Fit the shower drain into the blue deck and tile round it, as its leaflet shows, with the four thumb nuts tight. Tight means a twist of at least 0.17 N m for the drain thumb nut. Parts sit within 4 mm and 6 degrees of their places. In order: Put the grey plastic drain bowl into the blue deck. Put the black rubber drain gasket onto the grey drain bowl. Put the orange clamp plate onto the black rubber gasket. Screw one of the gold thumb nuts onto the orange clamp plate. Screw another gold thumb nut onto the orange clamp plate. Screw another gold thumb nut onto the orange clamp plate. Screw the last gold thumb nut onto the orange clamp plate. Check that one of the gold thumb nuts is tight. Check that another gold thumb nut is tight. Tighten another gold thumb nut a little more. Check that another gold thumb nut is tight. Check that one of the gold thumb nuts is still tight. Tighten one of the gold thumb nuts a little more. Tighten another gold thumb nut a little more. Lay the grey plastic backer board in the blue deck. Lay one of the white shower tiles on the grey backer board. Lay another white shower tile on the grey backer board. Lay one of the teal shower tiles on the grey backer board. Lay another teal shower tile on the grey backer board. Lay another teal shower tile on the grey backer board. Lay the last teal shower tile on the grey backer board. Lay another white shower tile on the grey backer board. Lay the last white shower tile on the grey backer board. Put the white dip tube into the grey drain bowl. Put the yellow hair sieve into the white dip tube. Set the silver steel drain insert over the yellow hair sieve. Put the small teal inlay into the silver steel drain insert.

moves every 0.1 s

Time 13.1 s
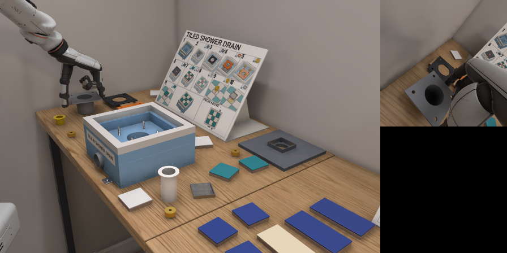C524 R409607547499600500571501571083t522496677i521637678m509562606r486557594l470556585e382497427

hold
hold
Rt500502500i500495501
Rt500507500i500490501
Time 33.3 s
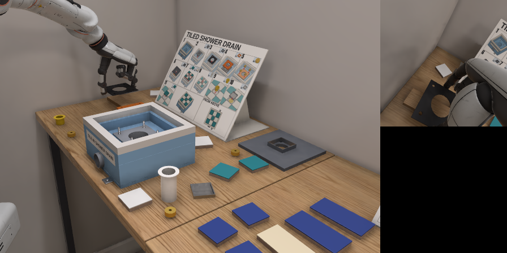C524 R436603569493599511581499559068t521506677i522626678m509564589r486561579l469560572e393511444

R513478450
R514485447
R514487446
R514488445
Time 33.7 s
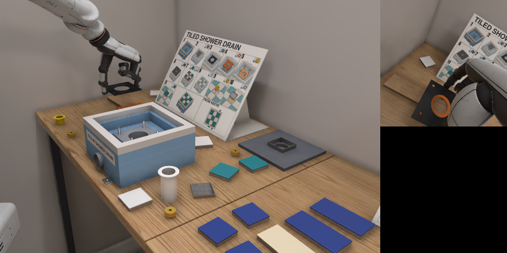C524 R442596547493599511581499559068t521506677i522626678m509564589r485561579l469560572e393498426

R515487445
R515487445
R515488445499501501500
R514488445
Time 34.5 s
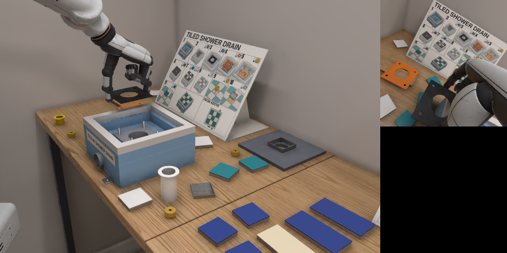C524 R456585501492599512581499558068t521506677i522626678m509564589r485561579l469560572e384486390

R515488447
R515490445
R514495446498501500500
R513511453
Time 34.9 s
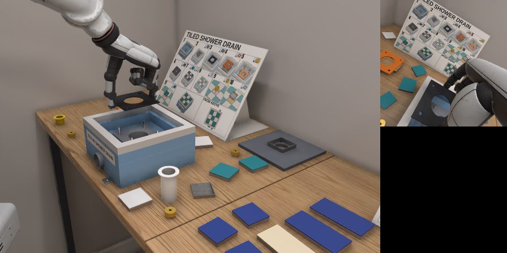C524 R462582480492599512581499558068t521506677i522626678m509564589r485561579l469560572e376485378

R511526462
R507531477
R503526490
R501516498
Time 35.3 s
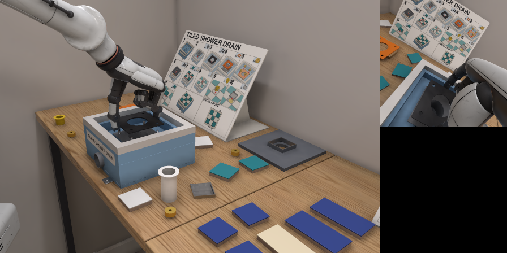C524 R466594470492599511581500558068t521506677i522626678m509564589r485561579l469560572e375485379

hold
hold
hold
hold
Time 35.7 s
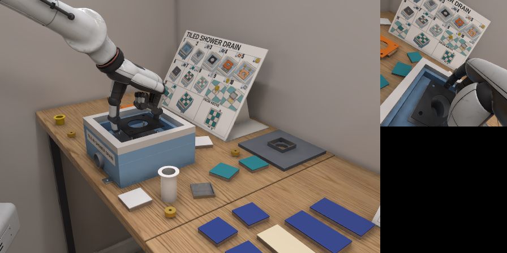C524 R466595470492599511582500558068t521506677i522626678m509564589r485561579l469560572e376485379

hold
R499499500
R499499501
hold
R500500500
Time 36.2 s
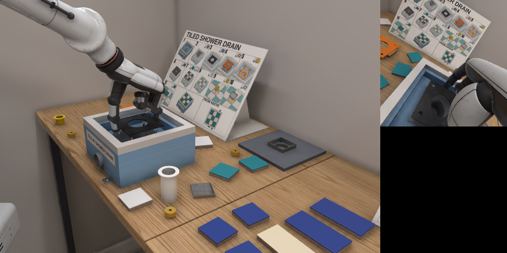C524 R466594470492599511582500558068t521506677i522626678m509564589r485561579l469560572e376485379

hold
hold
R499501500
R499503500
R499504499
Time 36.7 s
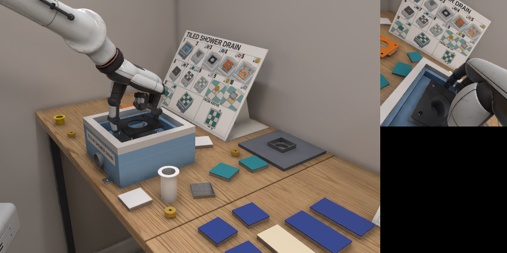C524 R466595470492599511582500558068t521506677i522626678m509564589r485561579l469560572e376485379

R499504499
R500505499
R500505500
R500505500
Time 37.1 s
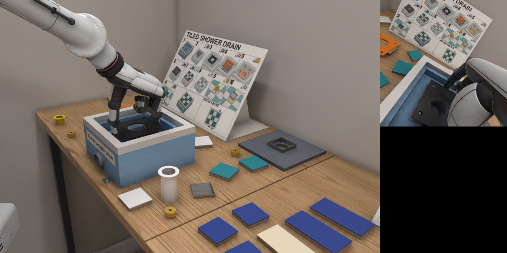C524 R466597470492599511582500558068t521506677i522626678m509564589r485561579l469560572e377485380

R499505500
R499505500
R500505500
R500505500
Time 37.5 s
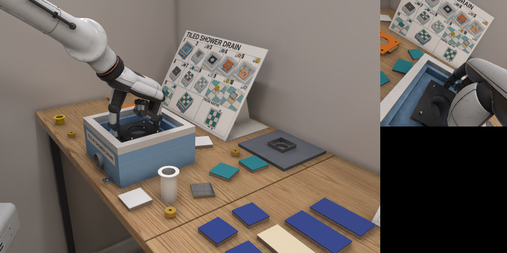C524 R465600470492599510582500558068t521506677i522626678m509564589r485561579l469560572e378485381

R500504500
R499503500t502514500i500485500
hold
hold
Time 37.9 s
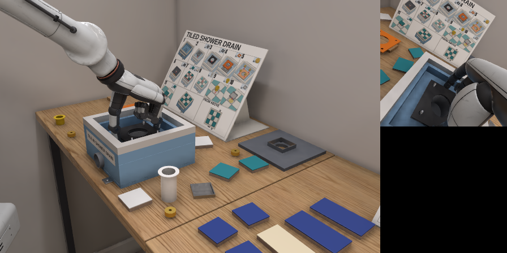C524 R465601470492599511582500558068t522506677i521626678m509564589r485561579l469560572e379485382

R500499499
hold
hold
Rt500507500i500493500
Rt499500500i500499500
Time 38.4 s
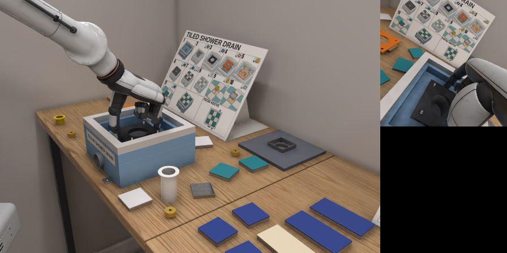C524 R466601470492599511582500558068t522506677i521627678m509564589r485561579l469560572e379485382

Rt500499500i500501500
Rt500498500i500501500
Rt500498500i500502500
Rt500497500i500502500
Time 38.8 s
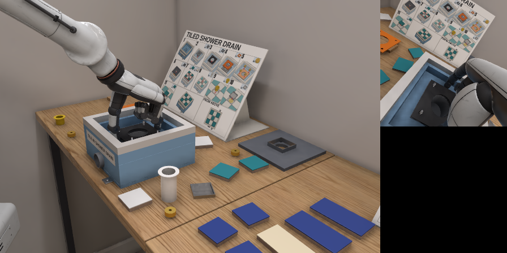C524 R465601470492599511582500558072t522504677i521629678m509564589r485561579l469560572e379485382

Rt500498500i500502500
Rm500498506r500498505l501498504
Rm500497510l500498504
Rm500497511r500497510l501497508
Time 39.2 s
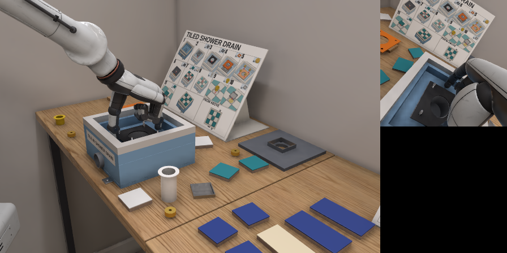C524 R465601470492599511582500558073t522502677i521631678m509561597r486559584l469558576e379485382

Rt499499500m500500509r500499506l500499505
Rm500501506r500500505l501500505
Rm500501504r500500503l501500502
Rr500500503l501500502
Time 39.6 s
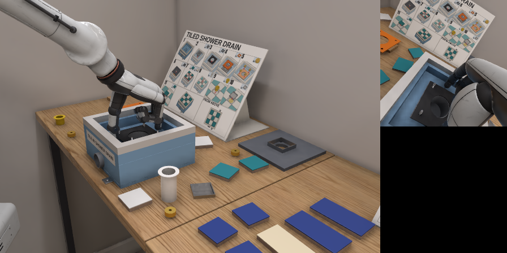C524 R465601470492599511582500558074t521501677i521631678m509562605r486558591l469557582e379485382

Rr500500503l500500502
R500495500t500495500i500506500r500499502l500500502
R500486500r500499502
R499472503t500495500l501499501
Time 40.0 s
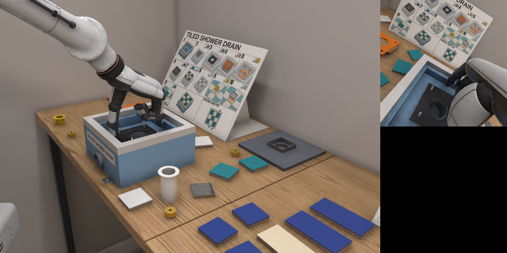C524 R466597470492599511582500558080t521498677i521636678m509562605r486557593l469556584e377485381

R498459508499500499500l501499501
R496460520
R494471536498499499500
R493488548497499499500
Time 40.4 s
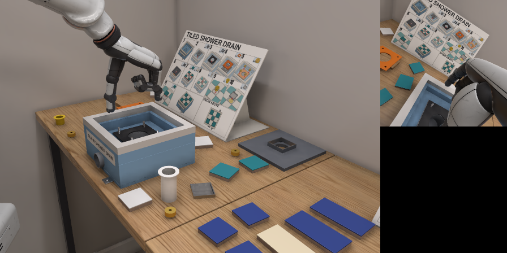C524 R464583481495599508581500558083t521495677i521636678m509562605r486557594l470556584e376485379

R493503551498499499500
R492510552499499499500
R492512553499499499500
R492512553499499499500
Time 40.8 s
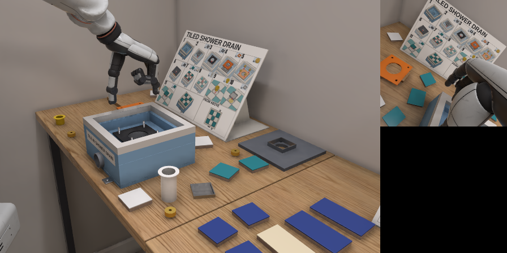C524 R460587503496600504581501559083t521495677i521636678m509562605r486557594l470556584e386486392

R492513552500500498500
R492512551500500498500
R492512550500499499500
R493512551500499499500
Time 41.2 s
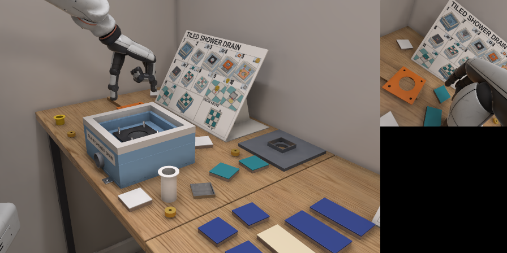C524 R456593525498600502581501559083t521495677i521636678m509562605r486557594l470556584e392491410

R493512551500500498500
R493513550500500498500
R493514549
R494515541501499499500
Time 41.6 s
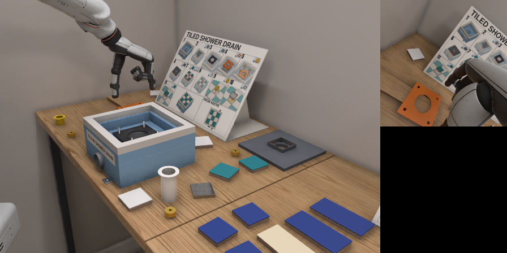C524 R453599547499600500581501559083t521495677i521637678m509562605r486557594l470556584e396500428

R496515526
R498511511501500499500
R500505503
hold
